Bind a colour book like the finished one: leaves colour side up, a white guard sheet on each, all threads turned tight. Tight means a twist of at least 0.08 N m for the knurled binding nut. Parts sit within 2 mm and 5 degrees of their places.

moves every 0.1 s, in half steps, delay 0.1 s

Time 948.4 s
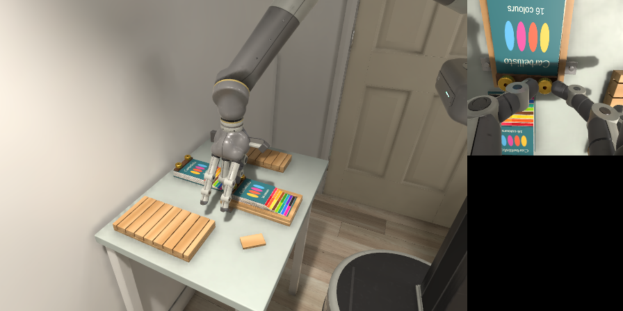C532 R500633426500600500435500424015t500479676i530606671m500518678r470607671e564489425

R500500502502612500500i500492505r500493504
R500500500502612500500
R500498502500614500500i500496502r500498501
R500498502500612500500i500499500r500498501
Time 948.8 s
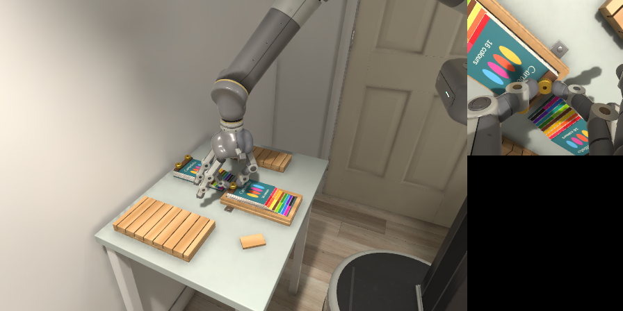C532 R499633426500600500400500501015t500479676i530598675m500518678r470600674e564490414

R500500502500612500500
R500500500500612502500i500499500
R500500500500612502500i500497501
R502498500500614500500
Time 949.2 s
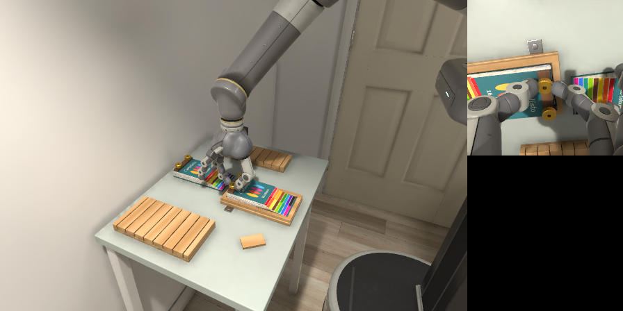C532 R499633426500600500436500577015t500479676i530597676m500518678r470600675e564492404

R502500500500614500500
R502500500500612500500e505526445
R502498502500612500500
R500500500502614500500
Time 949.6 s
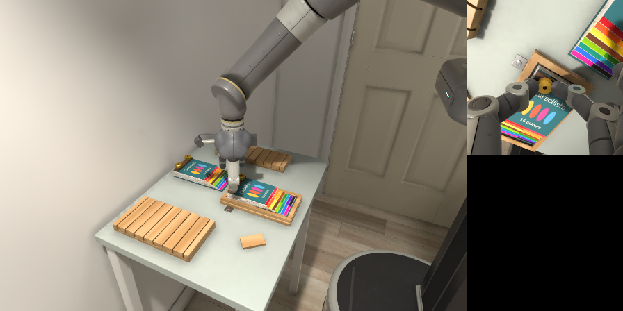C532 R500633426500600500519500598015t500479675i530595676m500518678r470599675e565497393

R500500500502614500500
R502500500500610500500
R502500500500608500500
R500500500500608500500
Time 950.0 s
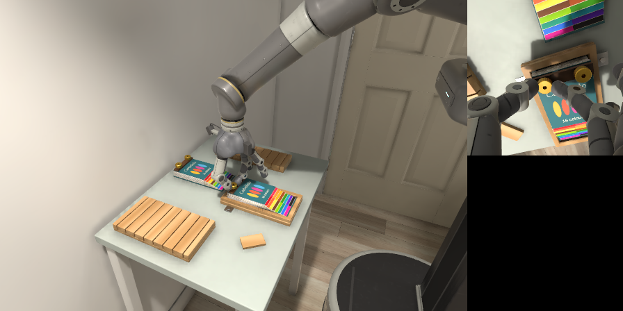C532 R500633426500600500587500550015t500479675i530595676m500518678r470599675e566504384

R500500500500608500500
R500498500500606500500
R500500500502604500500
R500500500502602500500
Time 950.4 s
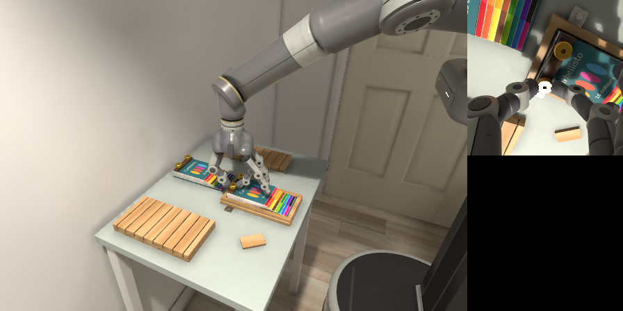C532 R500633426500600500595500470015t500479675i530595676m500518678r470599675e568511378

R500498498500602500500
R500500500500582500500e510530477
R500500500500542500500
hold
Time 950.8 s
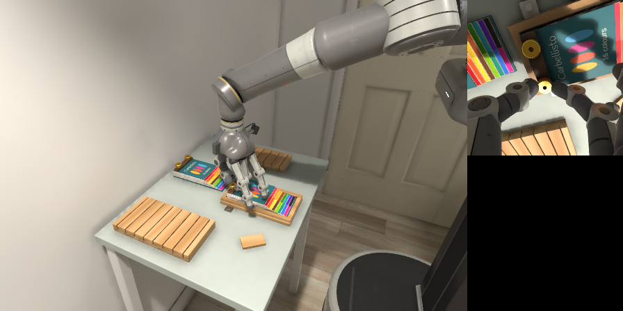C532 R500633426500600500563500423015t500479675i530595676m500518678r470599675e569517374

hold
R502494500t500507498m500490496r500499500
R502492500500492500500t500503499m500496499
R500494500500454500500t500499500m500501500r500501500
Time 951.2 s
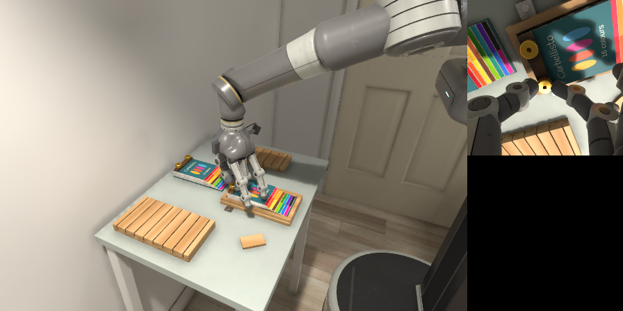C532 R500633426500600500564500423016t500479676i530595676m500518678r470598675e569517374

R500496502500416500500t500498500m500502500r500501500
R500496502500400500500t500497500m500503500
R502498502500398500500
R500500502500396500500i500505497m500502500r500504497
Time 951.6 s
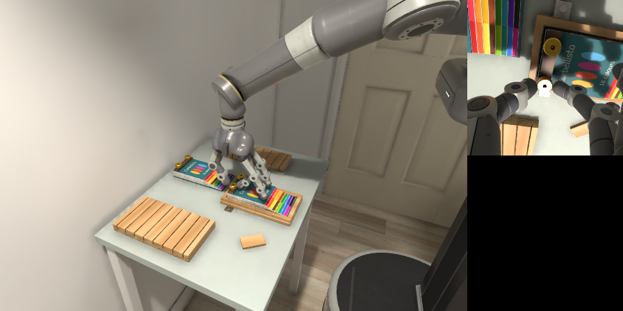C532 R500632426500600500599500485022t500476676i530595676m500521678r470600675e568509379

R500500500500394500500i500516491r500513492e494472525
R500500500500392500500i500520488m500501500r500519487
R500500500500392500500i500519488r500516489
R498498502500390500500t500499500i500515490r500513490
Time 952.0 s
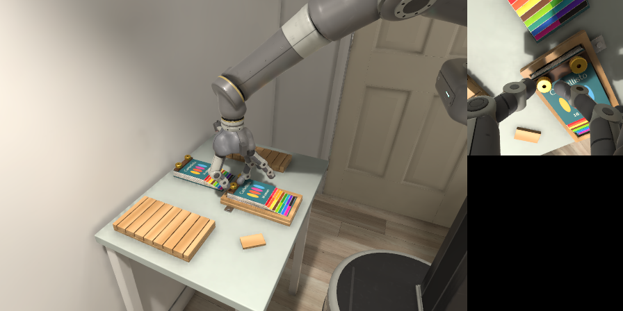C532 R500632426500600500584500554024t500476676i530611667m500522678r470614666e567504383

R500498502500390500500
R500500500498388498500i500506495r500505496
R500500500500386498500
R500498500500388500500r500501499
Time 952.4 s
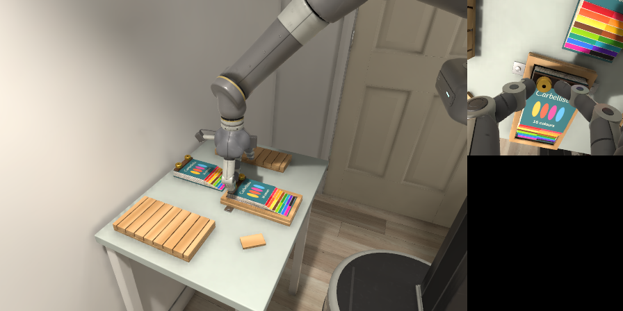C532 R499632426500600500502500600024t500475676i530623658m500523678r470624658e565496395

R502498500500388500500
R500500500498388500500
R500500500498388498500r500502498
R498498500500386500500e498488540
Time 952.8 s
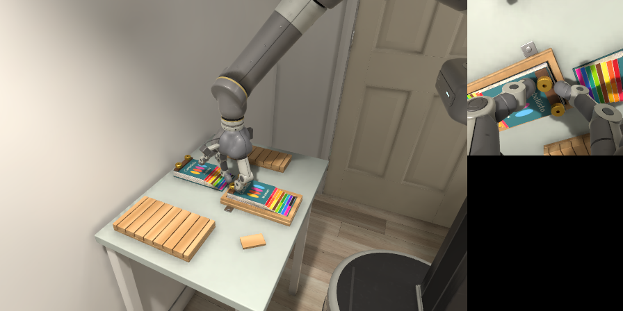C532 R500632426500600500432500574025t500475676i530624657m500523678r470622659e564492403

R500500500500386500500
R502500500500388500500
R500500500500388500500r500503497
R500500500500388498500
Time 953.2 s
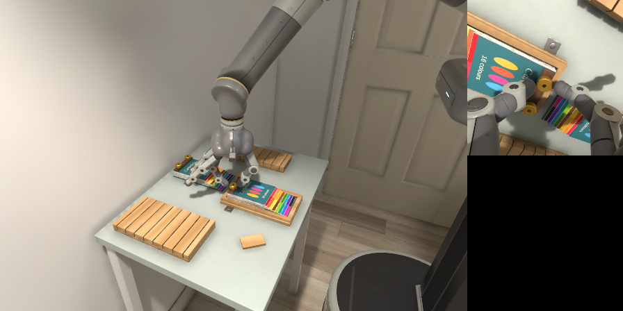C532 R499632426500600500400500495025t500475676i530624657m500523678r470623659e564489413

R500500498500388498500
R500500500500388500500
R502500502500388500500
R502500500500388500500
